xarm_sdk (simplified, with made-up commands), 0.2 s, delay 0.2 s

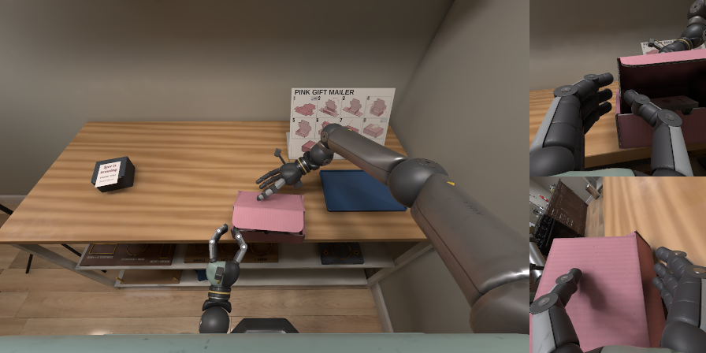R 566 6 107, -29 84 -47, 81 -4 -59, 100, tips 0 -60 145, 23 58 147, 0 58 147, -23 58 147. L 411 103 112, 97 -11 24, -7 -98 -17, 15, tips 0 18 145, 23 -15 147, 0 -15 146, -23 -15 146. Base. Camera 130 -1 725, 63 0 -78, 0 -100 0
right.set_servo_cartesian([565.5, 6.3, 107.1, -128.2, -41.3, 46.9])
right.set_gripper_position(673)
right.move_thumb(0.0, -59.8, 144.7)
right.move_index(23.0, 57.6, 146.7)
right.move_middle(0.0, 57.7, 146.9)
right.move_ring(-23.0, 57.9, 146.7)
left.set_servo_cartesian([411.4, 103.2, 112.3, -35.4, -72.9, -149.6])
left.set_gripper_position(102)
left.move_thumb(0.0, 18.0, 144.6)
left.move_index(23.0, -15.0, 146.7)
left.move_middle(0.0, -14.9, 146.1)
left.move_ring(-23.0, -14.7, 146.4)
base.move(0.0, 0.0, 0.0)

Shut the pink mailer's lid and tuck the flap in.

right.set_servo_cartesian([565.9, 7.2, 106.1, -128.6, -41.4, 47.2])
right.set_gripper_position(668)
right.move_thumb(0.0, -58.7, 144.8)
right.move_index(23.0, 57.1, 146.6)
right.move_middle(0.0, 57.3, 146.8)
right.move_ring(-23.0, 58.3, 146.7)
left.set_servo_cartesian([381.3, 111.3, 147.0, -68.7, -48.8, -122.5])
left.set_gripper_position(308)
left.move_thumb(0.0, 34.5, 144.7)
left.move_index(23.0, -31.5, 146.7)
left.move_middle(0.0, -31.2, 146.1)
left.move_ring(-23.0, -31.7, 146.4)
